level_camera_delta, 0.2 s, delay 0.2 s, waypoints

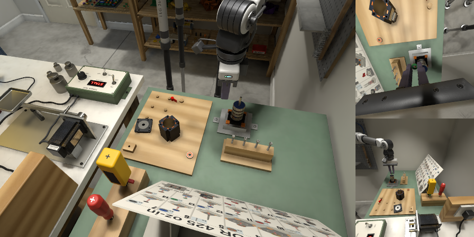R 109 445 447, 0 100 0, 19 0 98, 14. Base. Camera 612, -5 78 62, 100 7 0

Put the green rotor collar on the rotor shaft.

R552508510501511500497 B500500500
